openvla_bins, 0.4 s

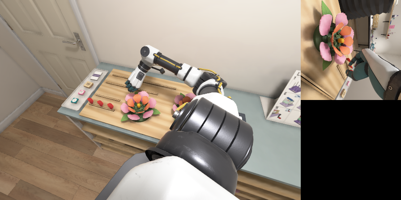R -117 -73 744, -61 28 74, -17 87 -47, 7, tips 16 31 124, 15 63 125, 6 43 74, -10 41 66, -21 39 59. Base. Head -53 53. Camera 691, 0 -60 -80

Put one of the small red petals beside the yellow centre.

95 146 120 63 147 136 18 128 128 128 128 128 128 128 128 128 128 128 128 128 128 128 128 128 128 128 128
